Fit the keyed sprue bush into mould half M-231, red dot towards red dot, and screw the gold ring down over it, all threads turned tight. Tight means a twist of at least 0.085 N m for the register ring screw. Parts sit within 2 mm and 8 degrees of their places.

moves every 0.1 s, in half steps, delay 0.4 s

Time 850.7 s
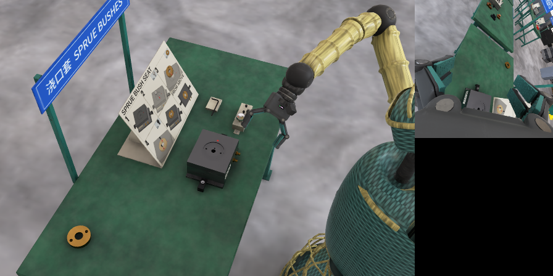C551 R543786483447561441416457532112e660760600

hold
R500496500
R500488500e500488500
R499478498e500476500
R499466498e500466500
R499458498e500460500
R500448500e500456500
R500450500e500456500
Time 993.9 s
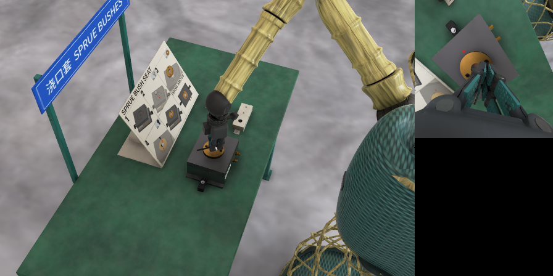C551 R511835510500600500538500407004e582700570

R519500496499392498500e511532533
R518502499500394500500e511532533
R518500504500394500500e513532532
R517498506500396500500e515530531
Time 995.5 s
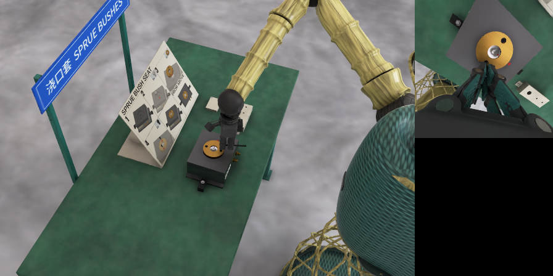C551 R521836512500600500500500600004e591724594

hold
hold
R500500496500526500500e493502495
R500500491500552500500
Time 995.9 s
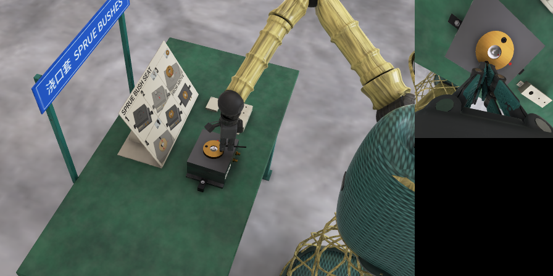C551 R521837512499600500504500600004e590725594

R498500488500574500500
R494500485500592500500e485480477
R489500485500600500500e482482476
R488500486500602500500e484478475
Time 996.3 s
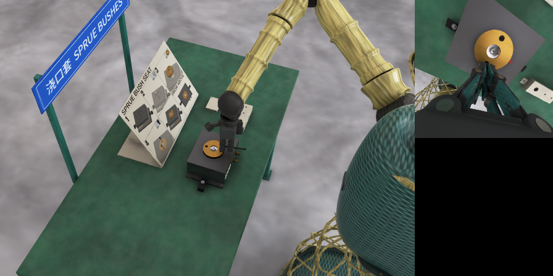C551 R521837511499600500518500598004e590725594

R485500490498604501500e484474472
R484500493500604500500e486472471
R484500495501604502500e486472471
R483500498501606502500e488470470
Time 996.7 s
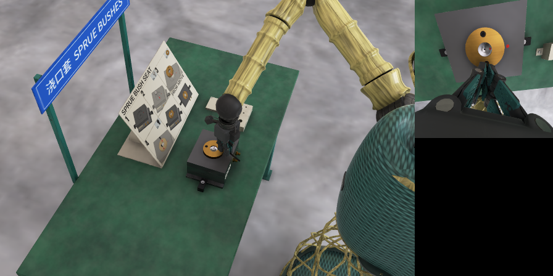C551 R518837508500600500582500557004e585719587

R481500504501610502500e491470471
R483500507501610502500e494468469
R485500511501610502500e496466468
R487500514501610502500e497462465
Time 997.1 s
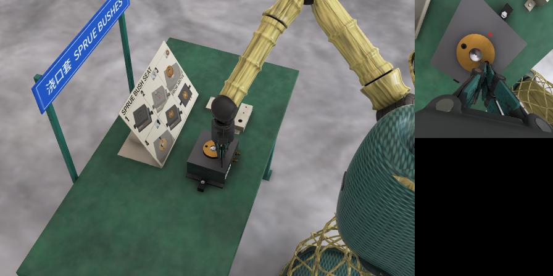C551 R515837507500600500598500481004e582713581

R490500515501608502500e497460463
R493500513503588501500e497466467
R497500511503568501500
R498500508503558501500
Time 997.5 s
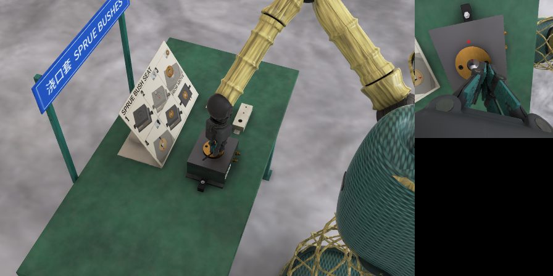C551 R511837509500600500551500414004e581706574

R499500510500556500500
R500500509500552500500e499482482
R499500507500546500500
R501500506500538500500
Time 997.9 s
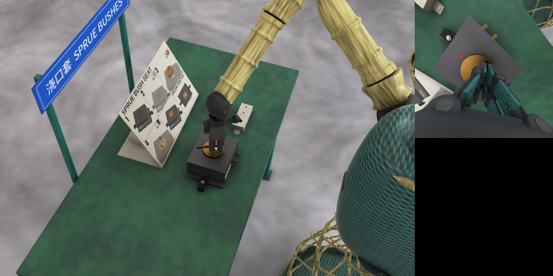C551 R511837512499600500498500400004e581699568

R500500504500532500500
R499500503501524497500
R499500503499516498500
R498500501499510498500
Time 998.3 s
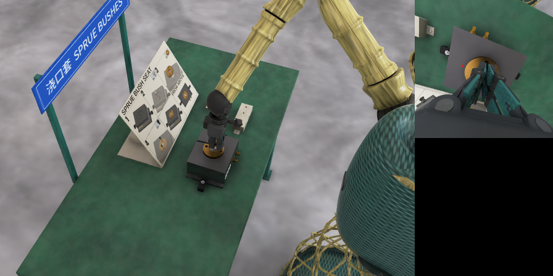C551 R511837513499600500466500406004e581695564

hold
R498500501
hold
R498500501499502498500
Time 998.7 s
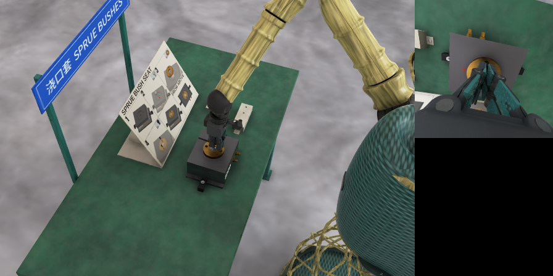C551 R511837514499600501456500410004e581693562

R498500501497498495500
R496502500495494491500
R496502500494490490500
R496502500494488490500
R495502498497488490500e493532525
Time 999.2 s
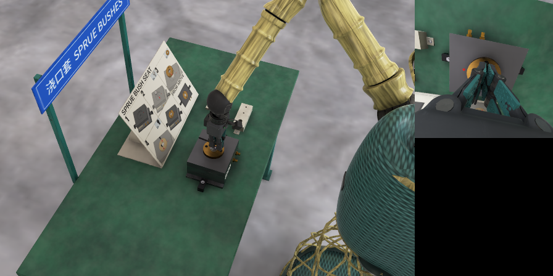C551 R511837514500600500456500410004e581694563

R496502500496490493518
R497500499
hold
hold
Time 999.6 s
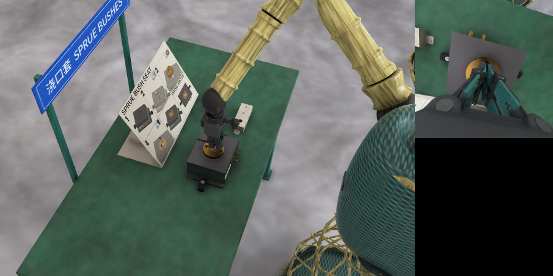C551 R511837514507600497462500407004e580698566

hold
hold
R500498500
R500488500
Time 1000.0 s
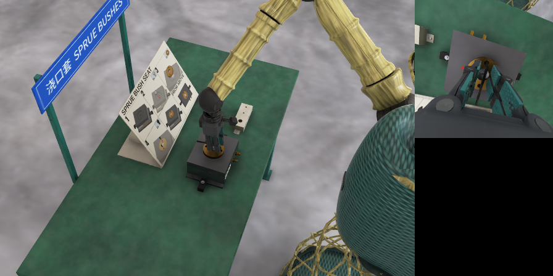C551 R510838514509599496465500406024e580702569

R498476501
R495462503494498497500
R492456507485498494500
R492470514475496493500
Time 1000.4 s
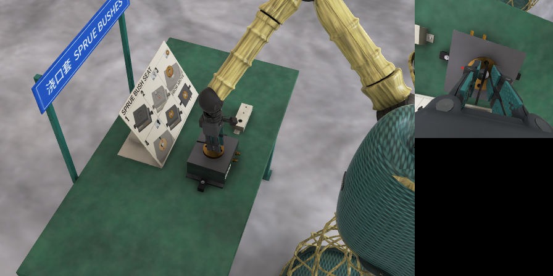C551 R510837514509599496466499406024e580702569

R492488518468494493500
R494498517464494493500
R494500517462494494500e524586576
R494500517462494494500e522586568
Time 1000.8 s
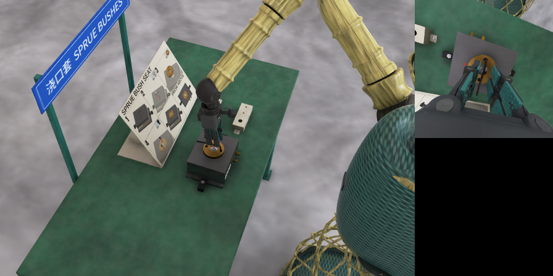C551 R509829516512598486467491406024e585704577

R494500517464494493500e518582556
R493500516464494493500
R493500516463494496503
R493500516461496497500
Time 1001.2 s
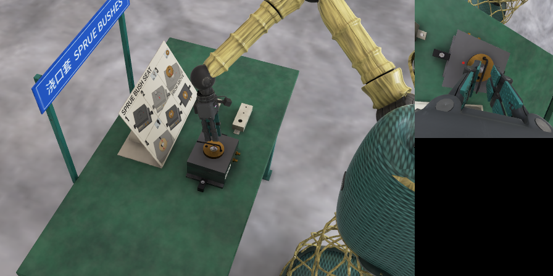C551 R507828520518590461471467410024e591721593

R493498516461496497500
R493498516463496496500
R493500516463496496500
R494502515461498497500
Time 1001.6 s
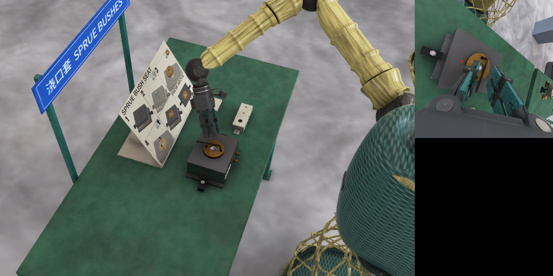C551 R506828523523578442473448419027e593733600

R494506515462498498500e504570516
R492516509465498499500e496570509
R490526503469500497500e490566503
R493530495478500498500e487548498
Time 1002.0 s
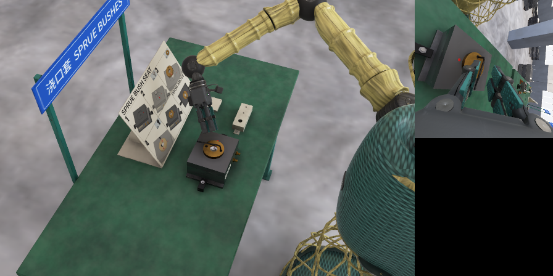C551 R504828527527555421473426438027e595751606

R497526490490500499500e489532497
R501514493e495514498
hold
hold
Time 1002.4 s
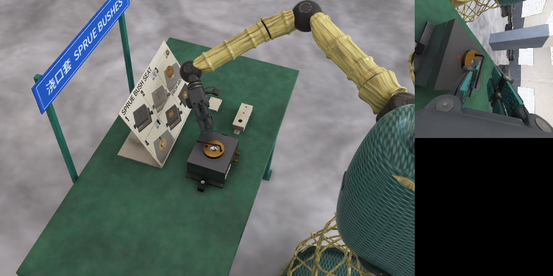C551 R503832529528538412473415455027e594762607

hold
hold
hold
hold
hold
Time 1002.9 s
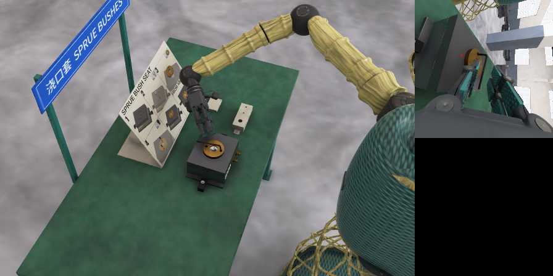C551 R502834528528536411472414457027e593766607

hold
R497504490498496501494
R495508482497494499489
R492512477497494499500
R491512475498494501500
R494510478500496500500
R497506483
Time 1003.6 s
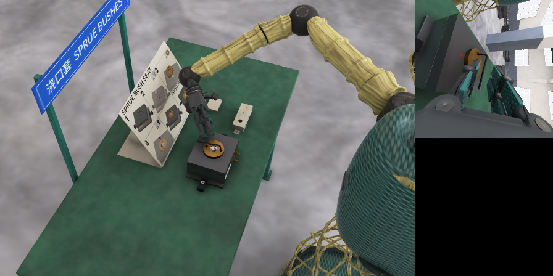C551 R502835527530535411473414457024e592766606

R498504492
hold
hold
R502500499500500500484
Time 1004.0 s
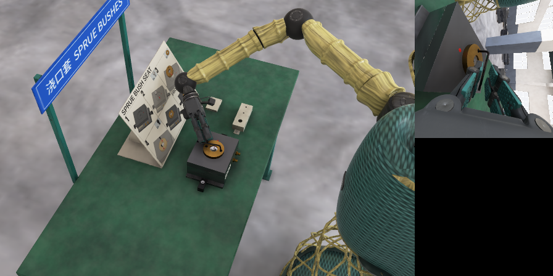C551 R501838523533534412474413457016e587768603

hold
hold
R499498498
hold
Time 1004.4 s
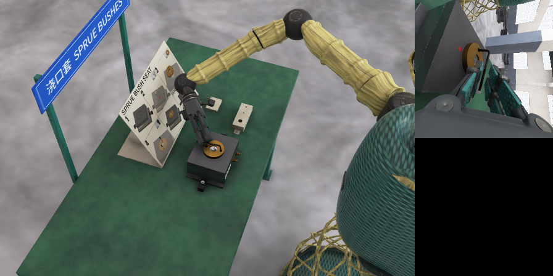C551 R500838522533534412474413457016e586768603

hold
R502494499503502505500
R503490498504502511500
R503486498505500513500
R503482496506500510500
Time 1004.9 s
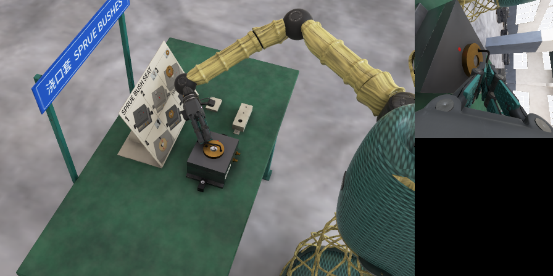C551 R500838522533534412475413457004e586768603

R501476497504500507500
R501468502503498505500
R503462514510496510500
R507464524520494519500e524462510
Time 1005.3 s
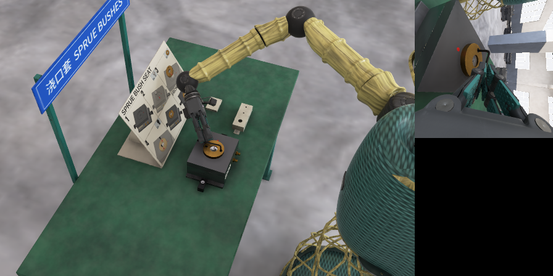C551 R501836522530538413480413455004e589765604

R509474532524490523500e528458509
R509490536528488525500
R506498536528488525500
R506502536530486525500
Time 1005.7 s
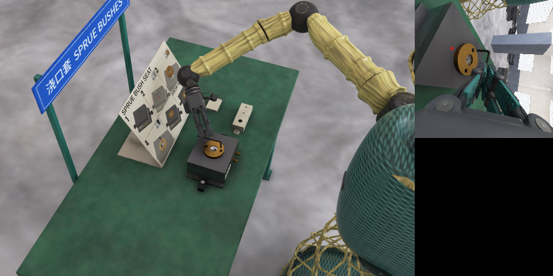C551 R501830523529544415486414450004e591760605

R509502536530484525500
R507502537530484525500
R507502537531484522500
R507502537531484522500e519468501
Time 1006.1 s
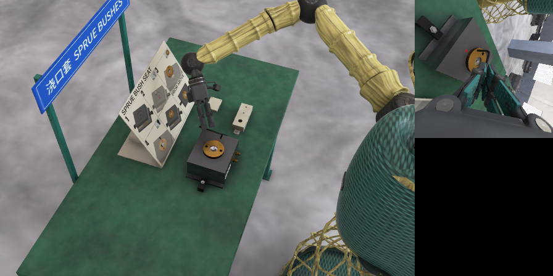C551 R503827532524567430508427432004e598748607

R506502536532482521500e519470501
R509502536531482519500
R507500537531482519500
R507500537532482516500
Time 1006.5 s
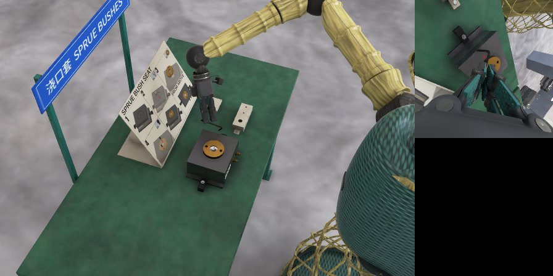C551 R505828539519583447526444421004e602742607

R509502536534482515500
R506502536534480515500
R506502536533480514500
R507502537534480511500e508474493
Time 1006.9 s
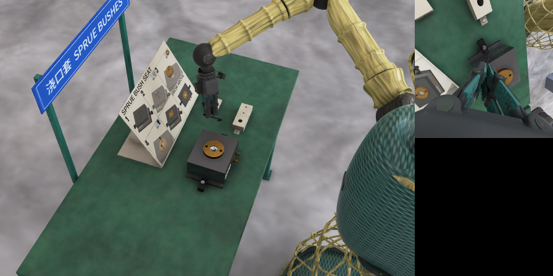C551 R507828548510596473546471416004e607734607

R509504536535480510500e505478493
R507506537535480510500
R507510537534482508500
R508512535536482507500
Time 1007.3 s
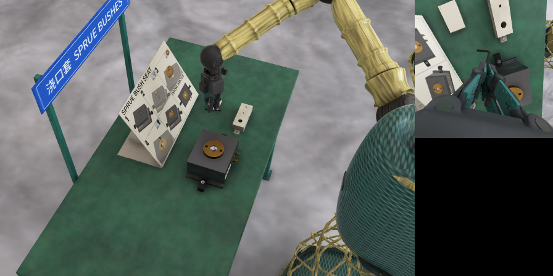C551 R508829557501600498560497420004e609727606

R509516536537482504500
R507518537537482504500e482486485
R509524536536482503500e479492487
R509534536536482503500e470496483
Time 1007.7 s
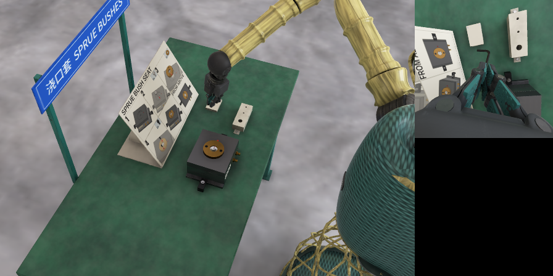C551 R509830564493598520569519430004e610723604

R508548535536484503500e459504480
R507562533535486501500e447516479
R505572525528490500500e445530483
R504574516518494499500e449536487
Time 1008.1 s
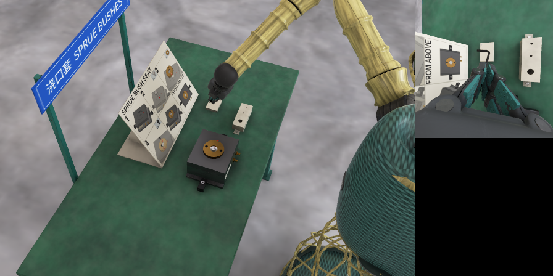C551 R511835574485587546577540451004e605719600

R504558507509496500500e463532491
R503536501e480522497
R502516499
hold
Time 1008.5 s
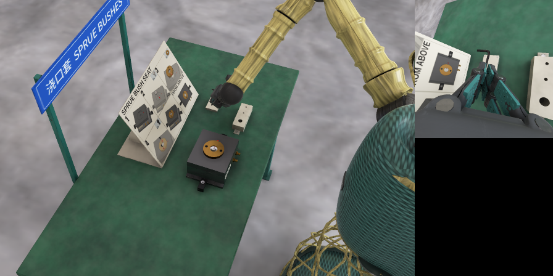C551 R512847580479576562581549467004e597723597

hold
hold
hold
hold
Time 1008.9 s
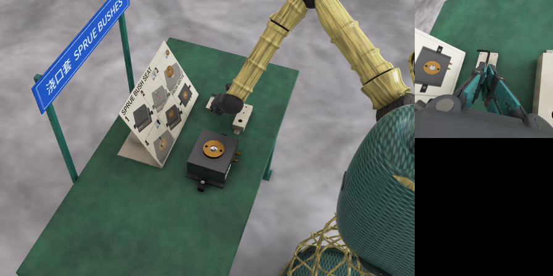C551 R513856581478573564581550470004e591728596

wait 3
R501508497
R501516497503500501500
R499522498
R500522500
R502516499
R502508499
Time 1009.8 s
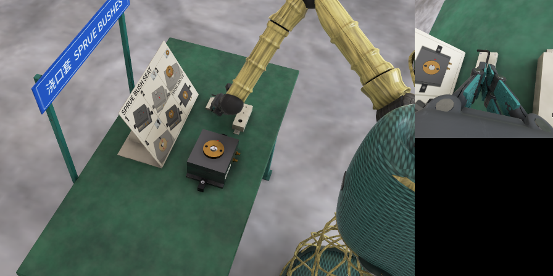C551 R513857581478573564581550470004e590729596

R500504500
hold
hold
R499500498500500500510
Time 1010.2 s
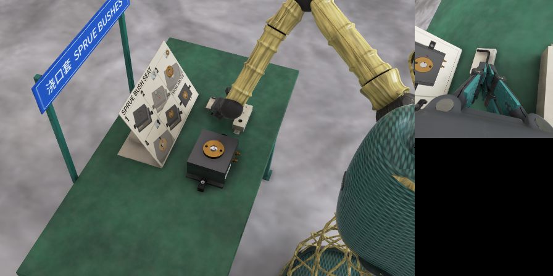C551 R513861581478573565581551471004e588731595

R499500498500500500508
hold
hold
R500500500
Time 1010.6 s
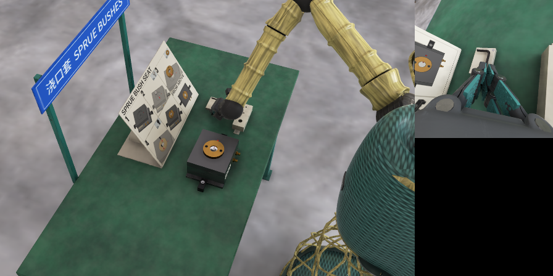C551 R513862581478572565581551471004e587731595

R504492500
R510482497500500500512e516492507
R517468493e523484508
R522456490500500500538e530474508
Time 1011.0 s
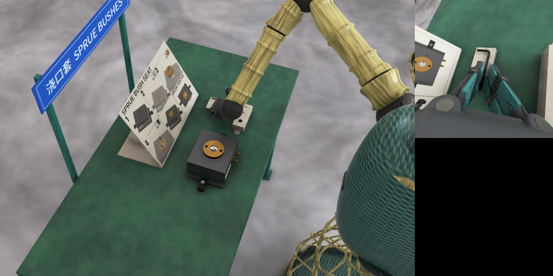C551 R513862580478572565581551471013e588731595

R522436490e537460504
R520418491500502500540e546448504
R515406494502502499530e549448502
R507404496502500499540
